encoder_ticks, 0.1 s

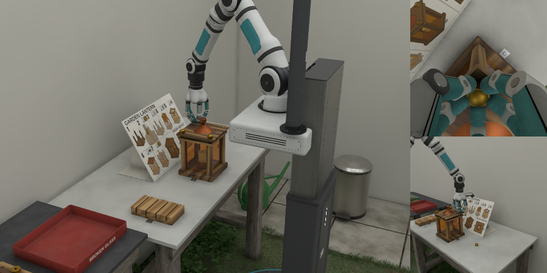R joints 24 35 112 0 33 168, 507 -194 223, 0 0 -100, -98 20 0, 19, tips 0 -18 146, 16 -5 146, 9 14 147, -11 14 147, -16 -6 147. Torso joints 839. Base. Camera -486 1676 1073, 41 -81 -41, -89 -45 -1
2317,2445,3325,2051,2423,3958,19,0,-18,146,16,-5,146,9,14,147,-11,14,147,-16,-6,147,839,0,0,2048

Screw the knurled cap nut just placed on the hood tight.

2317,2443,3325,2051,2425,3953,4,0,-14,144,11,-3,143,6,9,144,-8,9,144,-10,-4,144,839,0,0,2048
